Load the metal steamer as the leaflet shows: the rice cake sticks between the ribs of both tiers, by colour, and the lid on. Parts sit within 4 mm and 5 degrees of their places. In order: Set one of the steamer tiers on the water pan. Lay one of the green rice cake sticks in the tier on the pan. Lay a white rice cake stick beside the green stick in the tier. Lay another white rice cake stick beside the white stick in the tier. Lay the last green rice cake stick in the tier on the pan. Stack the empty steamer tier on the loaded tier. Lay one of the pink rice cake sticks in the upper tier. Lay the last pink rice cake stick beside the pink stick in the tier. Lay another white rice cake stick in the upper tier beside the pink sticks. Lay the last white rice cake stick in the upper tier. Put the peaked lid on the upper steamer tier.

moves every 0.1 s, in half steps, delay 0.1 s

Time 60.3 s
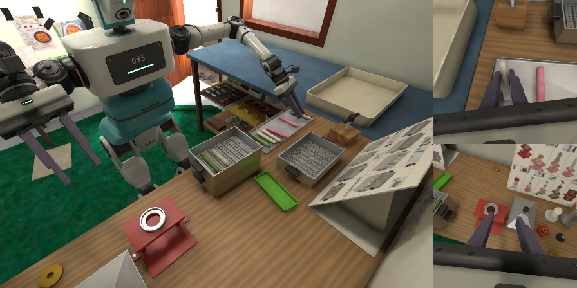C543 R429585320551574457436500423052e336581338 L593648451553576462442500419018e519576538

hold
hold
L500500500500500500497
hold
hold
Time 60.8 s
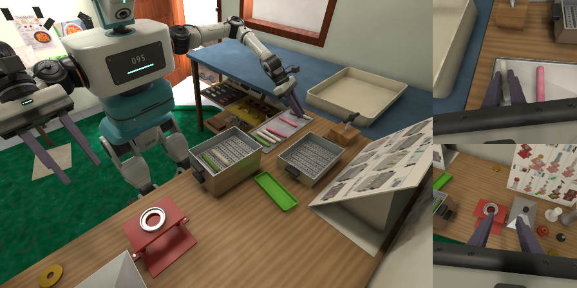C543 R429585320551574457436500423052e336581338 L593648451553576462442500419016e519576538

hold
L500476500
L495452497
L473442477500502500500
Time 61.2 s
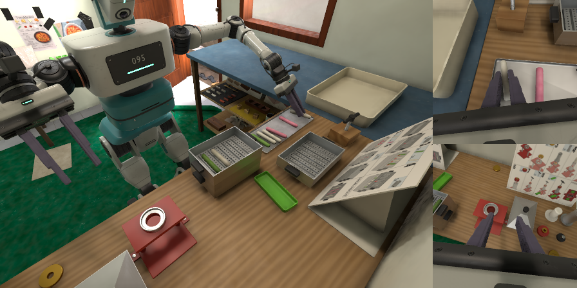C543 R429585320551574457436500423052e336581338 L593642451553576462442500419015e518575539

L451444455500504500500
L436454441500506500500
L428466432500508500500
L423470429500508500500
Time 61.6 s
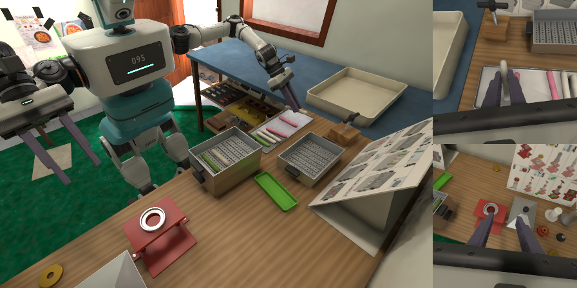C543 R429585320551574457436500423052e336581338 L579632439551576459438500421015e520575537

L424470431500508500500e526500466
L424470431500510500500e527498462
L424470431500510500500e529500452
L424472431500508500500
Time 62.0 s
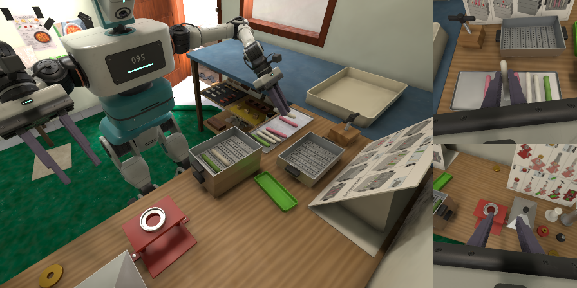C543 R429585320551574457436500423052e336581338 L562625424549575456433500426015e526575528

L426470431500508500500
L424472431500508502500
L424472431500508502500
L423470429500508500500e526492413
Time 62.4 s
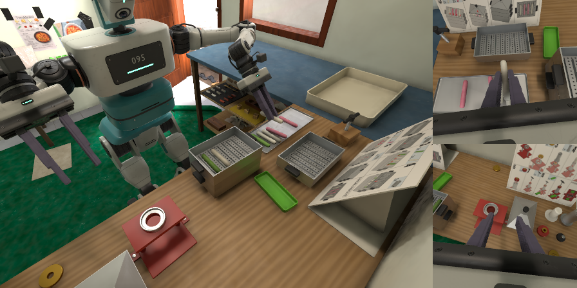C543 R429585320551574457436500423052e336581338 L545619408546576454429500430015e533576512

Re500500500 L423472429500508500500e521488408
L421476430500510500500e514490402
L421484430500510500500e507492401
L421488430498508500500
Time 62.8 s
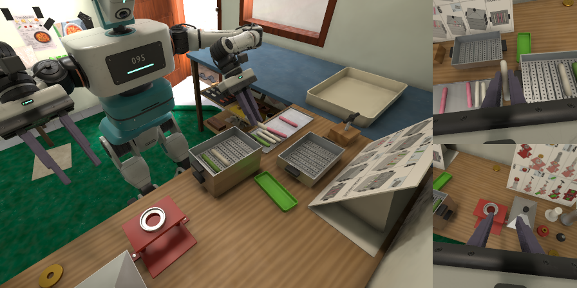C543 R429585320551574457436500423052e336581338 L527614393543576451424500435015e536574490

L421496430498508500500
L426506433500508500500
L433514440500508500500
L456526464
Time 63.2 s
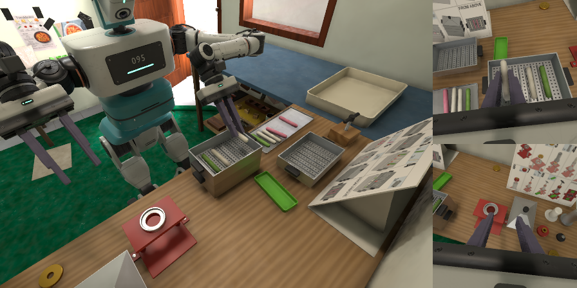C543 R429585320551574457436500424052e336581338 L511614378540576448421500439015e533574469

L483532487
L498522498
hold
L500500500
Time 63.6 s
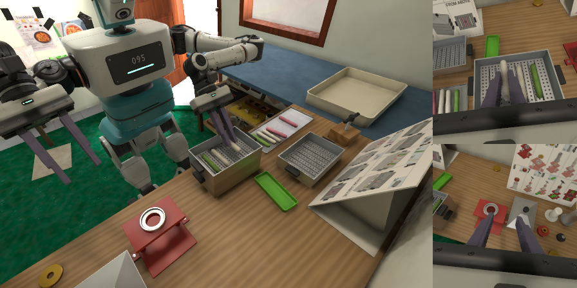C543 R429585320551574457436500423052e336581338 L509619376540575448420500439015e532577467

hold
L500502500
L500516500
L500528500
L500532500e501510504
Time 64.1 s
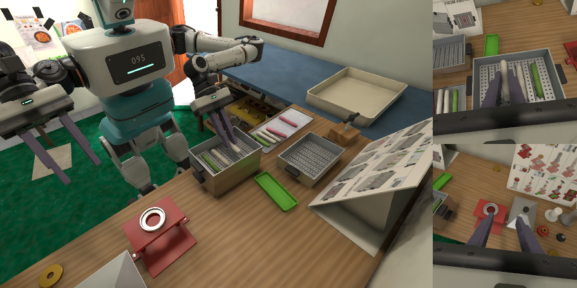C543 R429585320551574457436500423052e336581338 L509622376540575448420500440015e532579467

L500532500
L500528500500502500500
L500522500500502500509
L500512500
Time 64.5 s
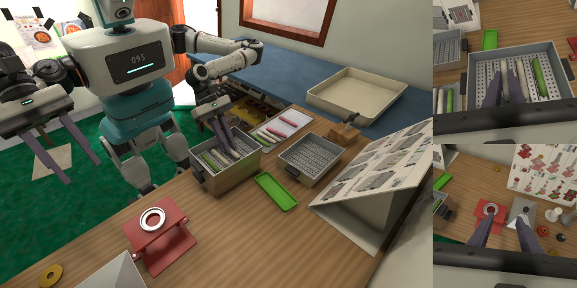C543 R429585320551574457436500423052e336580338 L509628376539575447420500440015e532581468

L500504500
hold
hold
hold
L500478500
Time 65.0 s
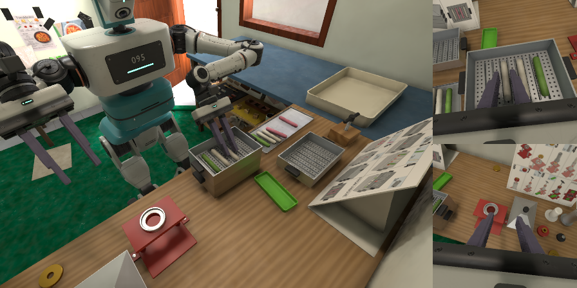C543 R429585320551574457436500423052e336580338 L509629376539575447420500440024e532581468

L500454502
L505432507
L518424517502498500500
L539450541502496502500
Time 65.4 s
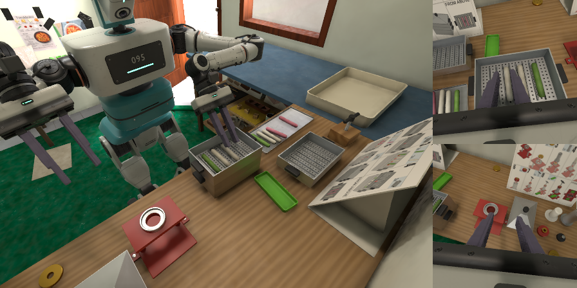C543 R429585320551574457436500423052e336580338 L510615378540576448420500440024e533575469

L559482562e519488588
L569496572500498502500e514494605
L569500574502496502500
L569510572
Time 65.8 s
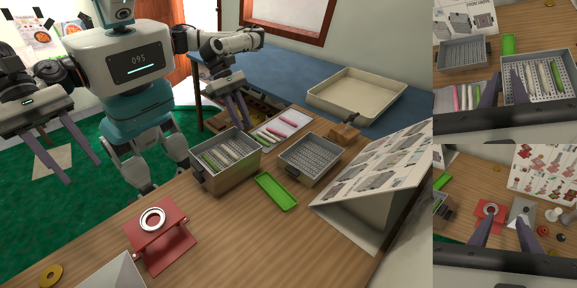C543 R429585320551574457436500423052e336581338 L525613393540577449422500438024e536573491

L564522567502498502500
L554546557502496502500
L543572545
L533582534
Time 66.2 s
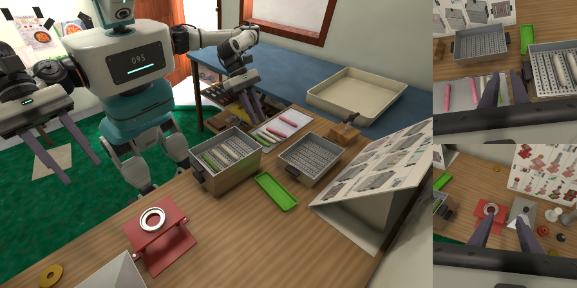C543 R429585320551574457436500423052e336581338 L537623406540578451423500437024e533578510

L523578526
L513562516
L505542505e497508505
L500522502e499500496
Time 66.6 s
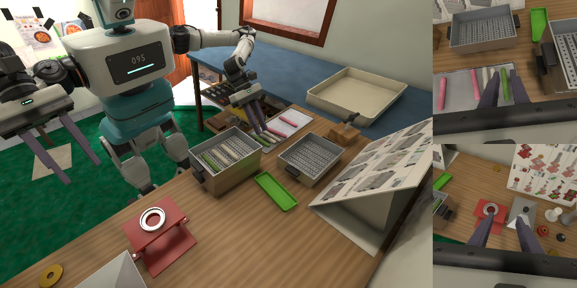C543 R429585320551574457436500423052e336581338 L540637410540578451423500437024e531581515

L500506500
hold
hold
L500518500500498500500
L500536500500496500500
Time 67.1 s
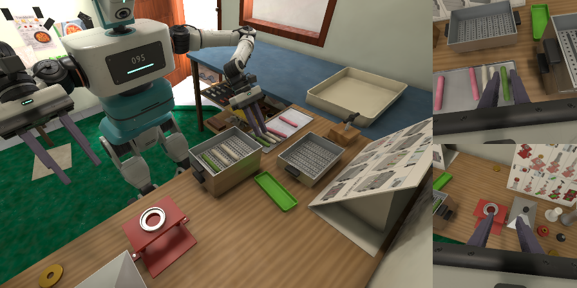C543 R429585320551574457436500423052e336581338 L540638410540577451423500436024e531582515

L500538500
L500528500
L500522500
L500520500
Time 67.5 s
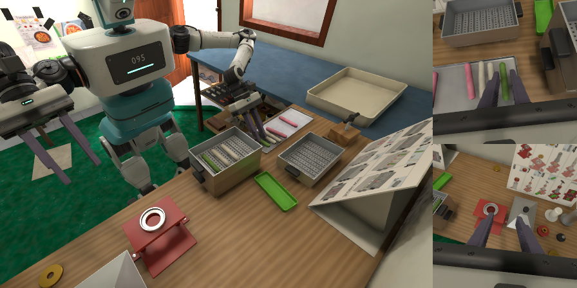C543 R429585320551574457436500423052e336581338 L540645410541577452424500435024e531584514

hold
L500504500
hold
L500500500502500500493
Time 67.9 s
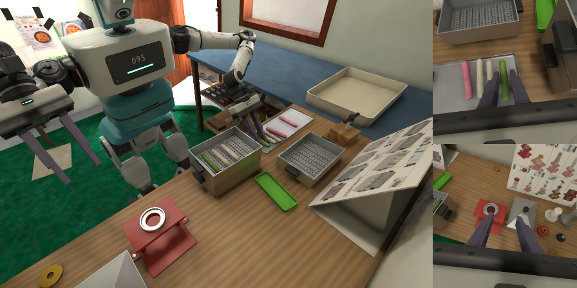C543 R429585320551574457436500423052e336581338 L540648410541577452424500435024e531585514

hold
hold
hold
hold
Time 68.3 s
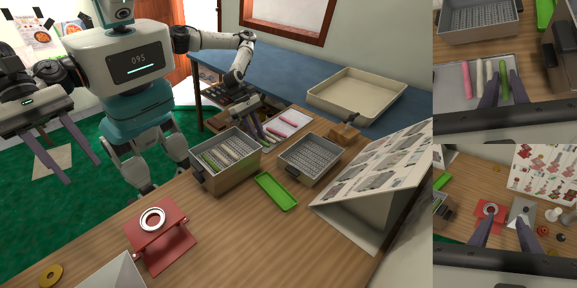C543 R429585320551574457436500423052e336581338 L540648410541578452424500435017e531585514

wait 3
L500500500500500500497
hold
L500500500500500500496
hold
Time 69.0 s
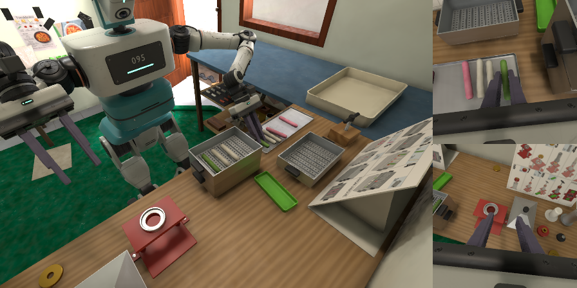C543 R429585320551574457436500423052e336581338 L540648410541578452424500435015e531585514

hold
hold
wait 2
L500478500
L500452500
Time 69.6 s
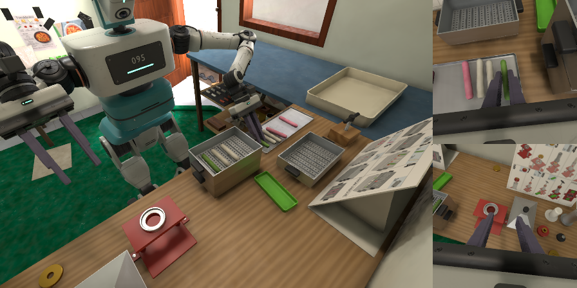C543 R429585320551574457436500423052e336581338 L540647410541578453424500435014e531584514

L495428493
L487414484e510472486
L479408476500502500500e513470471
L474408468e516468456
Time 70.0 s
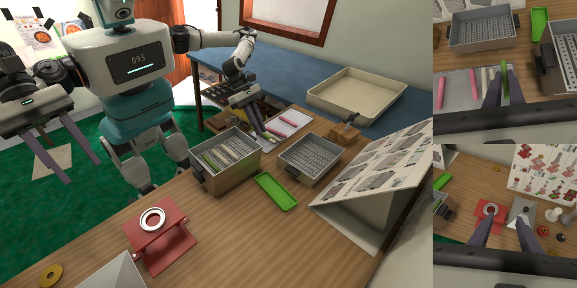C543 R429585320551574457436500423052e336580338 L538630407541578452424500435014e533579511

Re502500500 L466418460500502500500
L458430449500504500500
L445458437500504500500
L439488426500504500500
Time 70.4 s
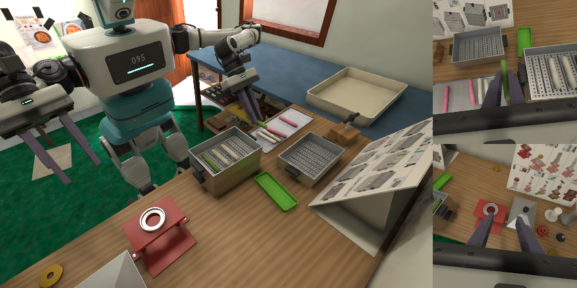C543 R429585320551574457436500423052e336580338 L530613398540578451422500437014e536573494

L439504426500504500500
L445514437500504500500
L467526464
L489534488498502500500
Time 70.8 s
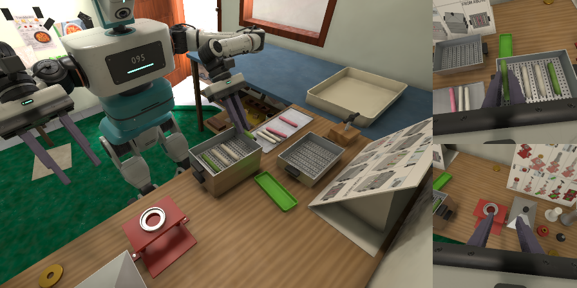C543 R429585320551574457436500424052e336580338 L517615383538578451420501439014e535574476

L498522498
L500508500
hold
L500500500
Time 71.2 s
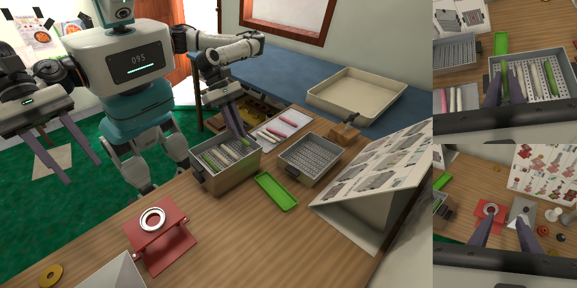C543 R429585320551574457436500423052e336580338 L517619382538578450420500440014e535576477

L500502500
L500514500
L500528502
L500534502
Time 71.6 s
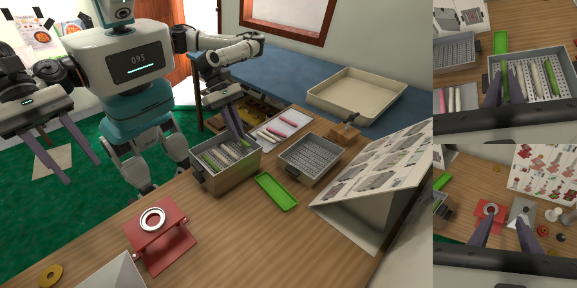C543 R429585320551574457436500423052e336580338 L517622382538578450420500440014e535578477

L498532500
L498528500
L500524500500500500510
L500514500
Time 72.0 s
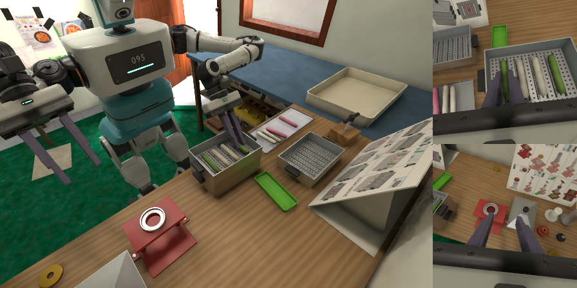C543 R429585320551574457436500423052e336580338 L516629382538578450420500440014e534581478

hold
hold
hold
hold
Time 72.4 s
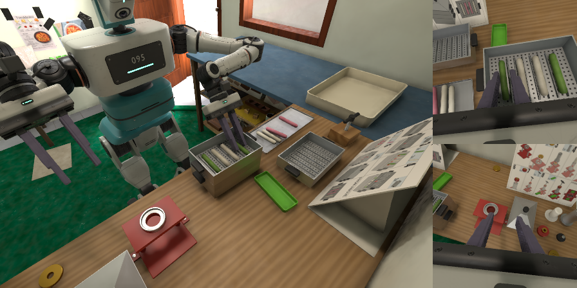C543 R429585320551574457436500423052e336580338 L516629382538578450420500440024e534581477

hold
hold
L502502502
hold
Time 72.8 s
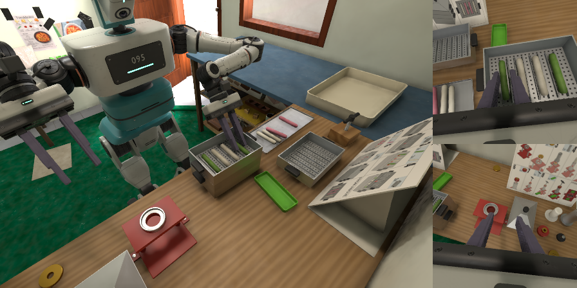C543 R429585320551574457436500423052e336580338 L516629382538578449420500440024e534581478

hold
L500500500
hold
hold
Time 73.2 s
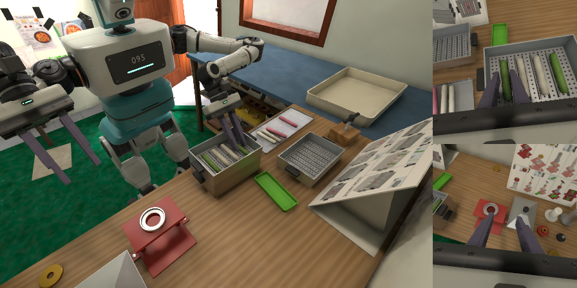C543 R429585320551574457436500423052e336580338 L517629383538578450420500440024e534582478

L500476500
L502448500500500500513
L508422500e502456498
Re502500500 L519414504e504450509
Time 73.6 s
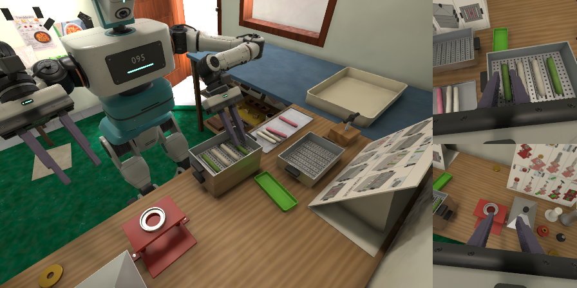C543 R429585320551574457436500423052e335580338 L517619383538578450420500440024e535576478

L552436516500498500500
L584468525
L601492527500498500500
L603508529
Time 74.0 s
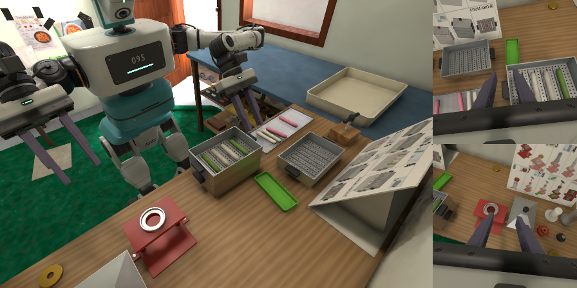C543 R429585320551574457436500423052e336581338 L533610387538578450421500439037e536573489

L603516529498498498500
L601522529
L599524530500498498500
L599526530500496498500
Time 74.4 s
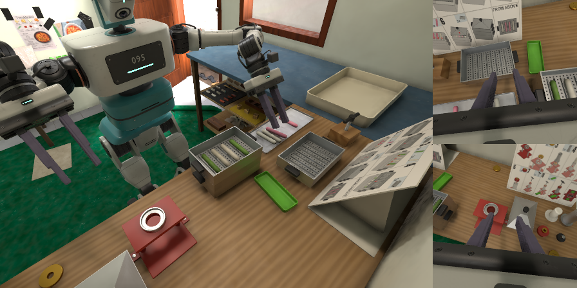C543 R429585320551574457436500423052e336580338 L556615394539577450422500438037e535576501

L601526529
L601526529e496504521
L599526530500498500500e497502515
L599524530e499506504
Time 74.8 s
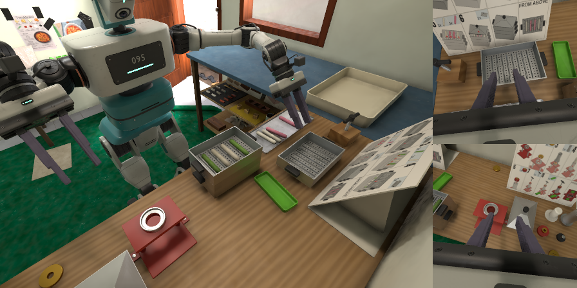C543 R429585320551574457436500423052e336580338 L579621400540577451423500437037e534577506

L593530527498496498500e500508500
L582534523
L552538514
L519538504
